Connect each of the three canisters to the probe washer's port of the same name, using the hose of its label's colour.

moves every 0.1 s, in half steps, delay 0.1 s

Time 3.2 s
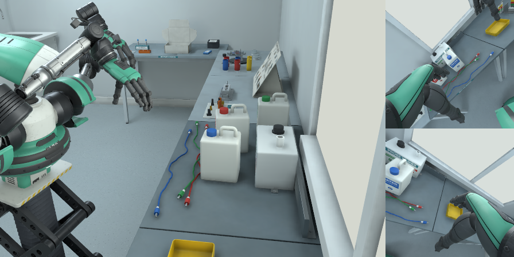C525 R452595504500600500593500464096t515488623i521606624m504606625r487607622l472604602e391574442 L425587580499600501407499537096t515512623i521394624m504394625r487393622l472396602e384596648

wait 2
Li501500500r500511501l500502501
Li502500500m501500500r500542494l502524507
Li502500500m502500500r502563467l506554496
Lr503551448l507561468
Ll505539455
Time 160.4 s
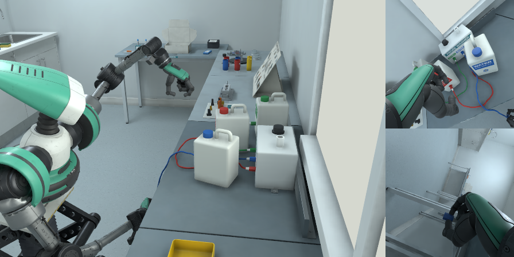C525 R457750579572543554440499580003t518533607i518558607m507544565r490540558l479541553e393709466 L484620586498600502401498515018t517476606i517430608m506457574r490460566l479461559e406612639

R500498500
R500494500493496496500 L507500495500502500500
R500486500486494491500m500501499r500501499l500501499 L513502487500504500500
R498474499482492488500 L522506479500504500500
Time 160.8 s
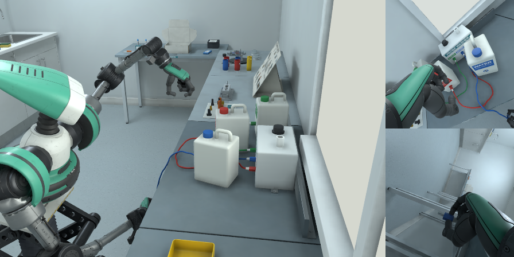C525 R457748579572543554438506578004t518533607i518558607m507545563r490541556l478542551e394709465 L486620584498600502401498517018t517476606i517430608m506457574r490460566l479461559e407611638

R497466497477490484500 L528508476499506502500
R495456496471488481500t500512493i502489495r499502499 L532508474499506502500
R494448495470488480500 L533510473500506500500
R492440494470488480500t501513492i503487494 L533512473500506500500
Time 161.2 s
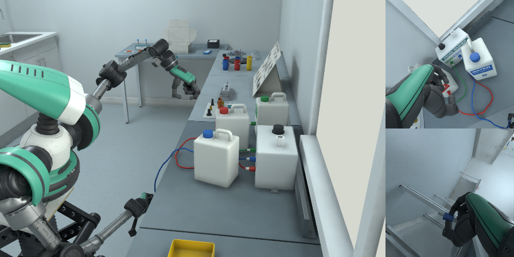C525 R456740578574544552435526571004t518533607i518558607m507546563r490543556l478542551e396708465 L491622580497600502402497520018t517476606i517430608m506457574r490460566l479461559e410607635

R492438491470486480500t501516490i503485492 L534512471500506500500
R492436491468486479500t502518488i503483490 L534510471500506500500
R490434490468486479500t503521486i501481487e544478500 L533510473500506500500
R490428490470486480500t503523484i504479485e563464495 L533510473500506500500
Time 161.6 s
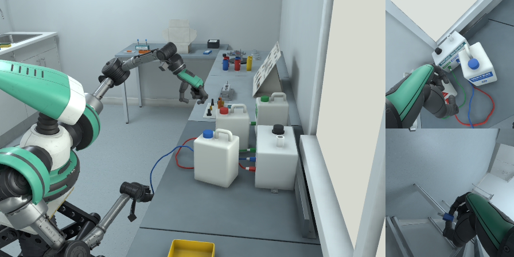C525 R454727576575543550434551556004t518533607i518558608m507546563r490543556l478542551e402705465 L498624574497600503403496525018t517476606i517430608m506457574r490460566l479461559e415604630

R490426490470486480500t503525482i505477483e572452497 L534510471500506500500
R490424490470486480500e580438501 L534510471500506500500
R490424490470486483500e575434510 L534510471500506500500
R493420489469484484500 L531510471499506502500
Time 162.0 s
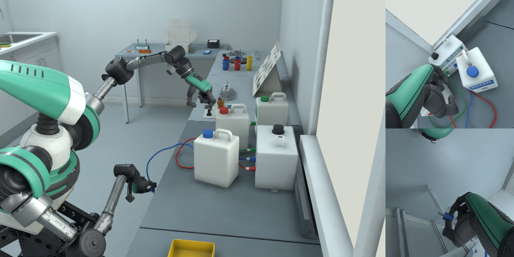C525 R452710573577543548439572533004t518534607i519558608m507546563r490543556l478542551e417693465 L507627567496600503405495530018t517476606i517430608m506457574r490460566l479461559e421602625

R498418490467482486500e563430524 L531510471499506502500
R502416491467482486500e570406522 L533512473500506500500
R508414491469482487500e570386519 L534512471500506500500
R516412490468482489500e563376518 L534510471500506500500
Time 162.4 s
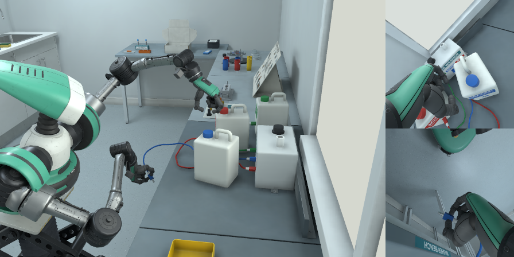C525 R452695571576545547444582511004t518534607i519559608m507546563r490543556l478542551e431675469 L513629562495600503406494533018t517476606i517430608m506457574r490460566l479461559e427601618

R527416489468482489500e550372518 L533510473500506500500
R543424489468482489500e536374517 L533512473498506499500
R557432490466480490500t502523483i504478485e523376513 L533514473498506499500
R571448489466480490500t502519487i504481488m500500499r500501499l500500499e511380515 L530520473500506500500
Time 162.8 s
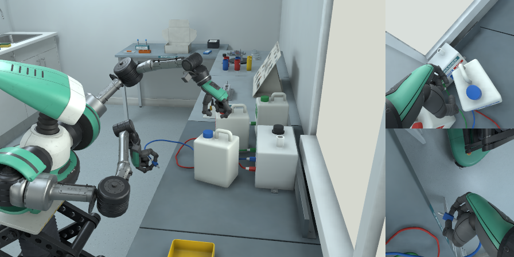C525 R461680568573550546451586483004t518534607i519559608m507546563r490543556l478542551e439649472 L520631556495600503407494537018t517476606i517430608m506457574r490460566l479461559e432601612

R581462489468480489500t501515490i503485492m500500498e501388514 L529524475500506500500
R590476486468482489500t501511492i502488494e493406518 L525528479500506500500
R591490481469482490500m499500500e491438524 L521534484500506500500
R581500481472484490500m500500501l501500501 L515532489499506502500
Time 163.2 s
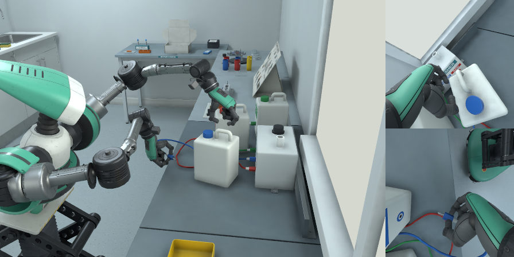C525 R479675565571555543462582458004t518533607i518559608m507546561r490544555l478542550e438630476 L525637551495600503409494542018t517476606i517430608m506457574r490460566l479461559e437603607

R568508481476486491500r500500501e498500519 L508530491499506502500
R548512483482490493500t501514491i503486492e501514514 L504524495500506500500
R534510484485492496500t500512493i502488494 L501518498
R518504491
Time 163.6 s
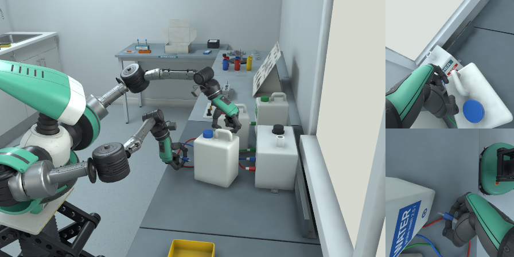C525 R490677561570558541470577444004t518533607i518558608m507546562r490544556l478542551e438631479 L527643550494600503411493545018t517476606i517430608m506457574r490460566l479461559e439606607

L497502500
hold
hold
R508500499502496501500 L499504507
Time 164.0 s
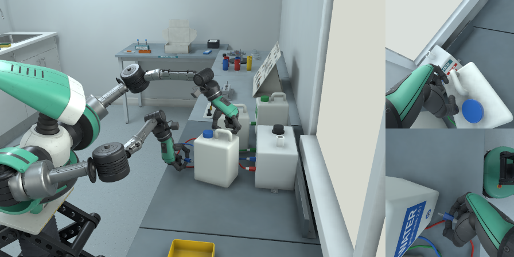C525 R491677561571558541471576442004t518533607i518558608m507546562r490544556l478542551e438631480 L526643550494600503411493545018t517476606i517430608m506457574r490460566l479461559e439606607

R518498500503492503500 L498510512500502500500
R523496501502490504500 L500514513
R521496499502490504500 L500516510
R518498497 L498516509
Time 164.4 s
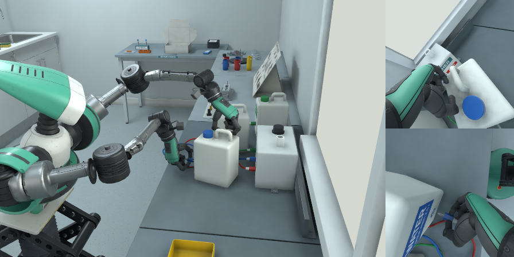C525 R495677561566559547473576442004t518533607i518558608m507546562r490544556l478542551e438632479 L526646553494600503411494546018t517476606i517430608m506457574r490460566l479461559e438607609

R514498493502498501500 L498516506
R511498493 L497514503502502501500
R509500495 L497518503
R510500498 L497520503
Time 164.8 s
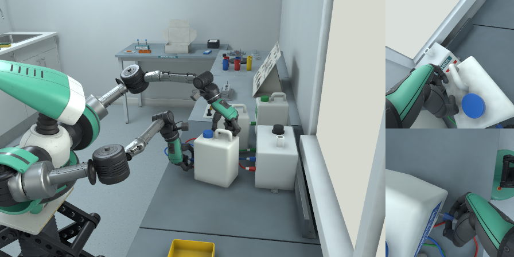C525 R497677560565559547473577442004t517533607i518558608m507546562r490544556l478542551e438632479 L526647553495600503412494547019t517476606i517429606m506457574r490460566l479461559e438607610

R508500496 L497520503i500501502
R508500496t502513491i503487493 L499520504
Rt502516490i503485492 Li500502503
Rt503518488i502483489
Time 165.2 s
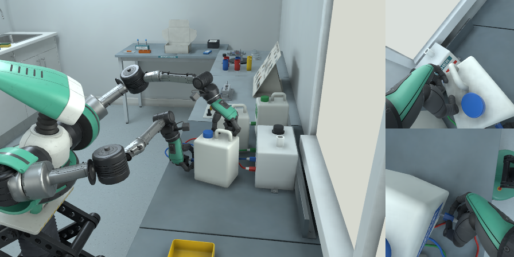C525 R497677560565559547472577442004t517533606i522559608m507546562r490544556l478542551e438632478 L526647553496600502412495547019t517476606i517429606m506457574r490460566l479461559e438608610

Rt504520486i501480487 Li500502504
Rt505522484i503478485
Rt505525482i505476483
hold
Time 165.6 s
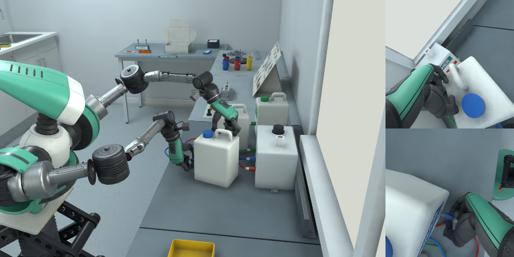C525 R498677560565559547473577442004t517534607i518559608m507546562r490544556l478542551e438632479 L526647553496600502412496547018t517476606i517429607m506457574r490460566l479461559e438608610

hold
Li500502504
Li499502504
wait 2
R508502496
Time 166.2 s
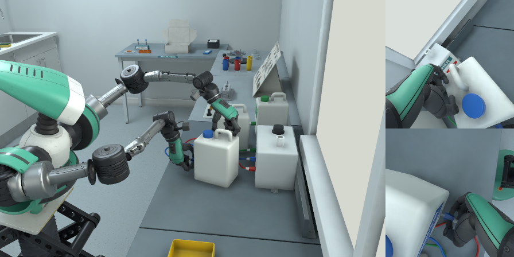C525 R498677560565559547473577442003t517534607i518559608m507546562r490544556l478542551e438632479 L526646553496600502412496547018t517476606i517430608m506457574r490460566l479461559e438608610

R514502496502504504500
R519502493504508508500 L497526503
R523500491505510512500
R523502488505512512500
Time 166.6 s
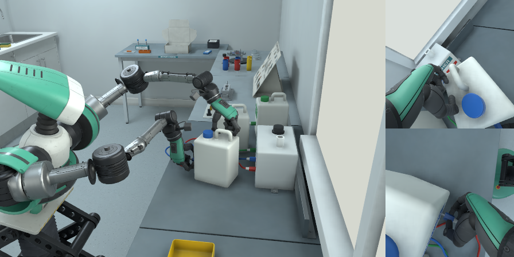C525 R499676560564561546467577445003t517534607i518559608m507546562r490544556l478542551e438633480 L526646553496600502412496546018t517476606i517430608m506457574r490460566l479461559e438607610

R523502488505512512500 L498526506
R524502486505512509500
R527502486504510508500
R528502485503508505500t506523484i506476481
